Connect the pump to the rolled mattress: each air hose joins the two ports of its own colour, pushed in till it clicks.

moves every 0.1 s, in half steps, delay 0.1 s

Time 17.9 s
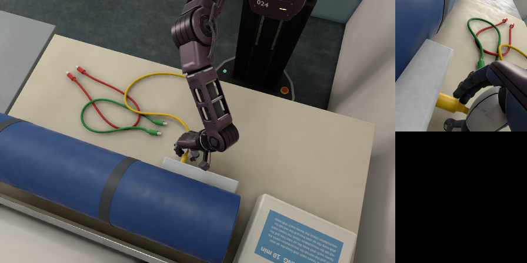C572 R480711299490595472414506551026t512520604i520560605m506560605r491534552l482533547e491638357

R503482504500498500500i500499500
R501464503500492500500r500500502
R502446501502484501500l501500501
R501438503502474501500r500500501l501500501
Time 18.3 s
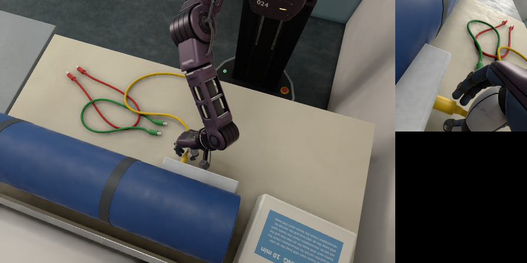C572 R480707299491595472413506548026t512520605i520559606m506559605r491534554l482533548e489633359

R504446511501464503500l500500501
R507460519501454503500l500500501
R509474527501450503500l500500501
R510482529500452500500
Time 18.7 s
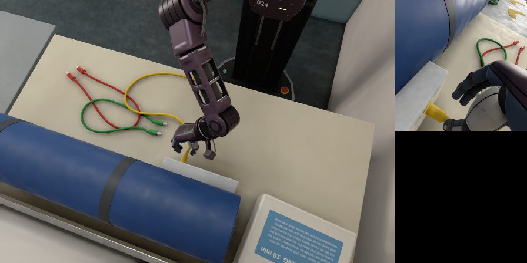C572 R480698301497596471403504524026t512520605i520559606m506559605r491534555l482533549e483621364

R511488528500462500500e456478532
R509490522500472500500
R506494512500484500500
hold
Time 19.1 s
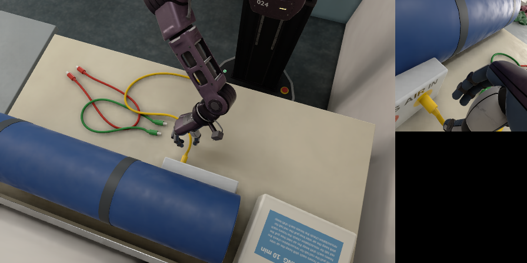C572 R482695306504596471400504500026t512520605i520559606m506559605r491534555l482533550e476618370

R504500502
hold
hold
B497502499
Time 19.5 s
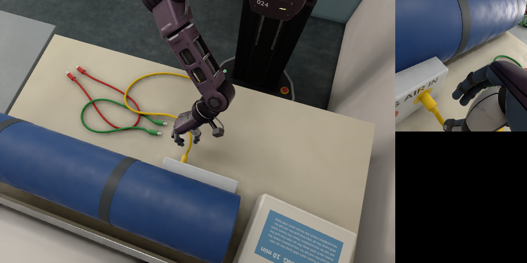C572 R482695306504596471400504499026t512520605i520559606m506559605r491534555l482533550e476618370

B488509497
B475519494
B464527491
B458532490
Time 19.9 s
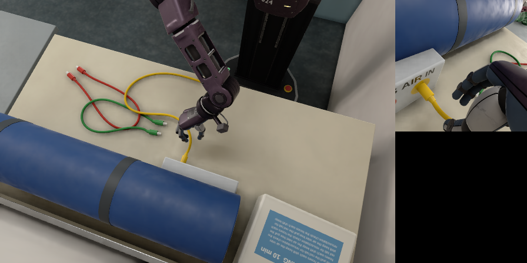C572 R490696313504596471400504500026t512520605i520559606m506559605r491534555l482533550e485617377

B456533490
B460529490
B469523492
B481514495
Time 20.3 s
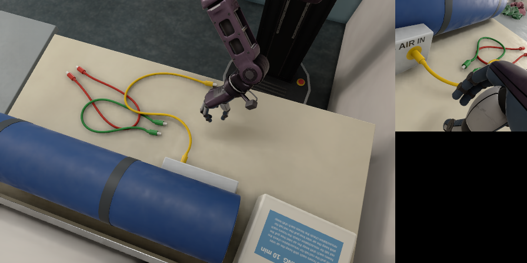C572 R506695327503596471400504503026t512520605i520559606m506559605r491534555l482533550e501618390

hold
hold
hold
hold
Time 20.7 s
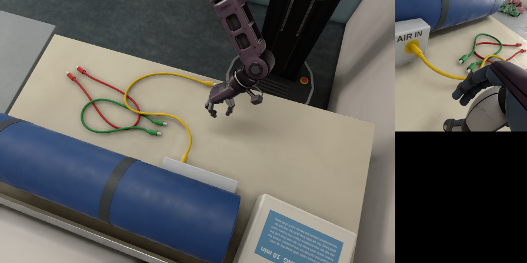C572 R506696328503596471400504504026t512520605i520559606m506559605r491534555l482533550e503618391

hold
R498498519499488502500
R486502535501472503500
R471504561500452504500e423498570
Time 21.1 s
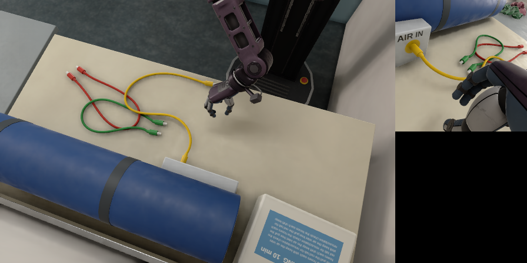C572 R505696331505596471400503495026t512520605i520559606m506559605r491534555l482533550e500616394

R465504579499440506500e393520600
R460504589499428506500e375544633
R457506595499424506500e382560659
R456508597497422507500e401572681
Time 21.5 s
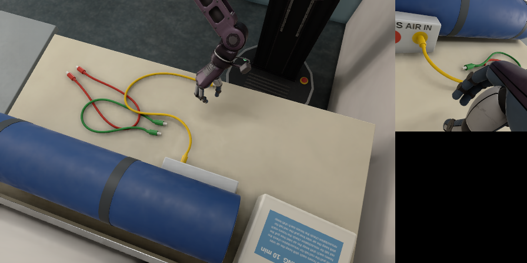C572 R497697347513596475413500451025t512520605i520559606m506559605r491534555l482533550e478623418

R457512599495420506500e425582695
R460520594495424506500e456584687
R461532586495432506500e483578662
R471544561496450505500e497560609
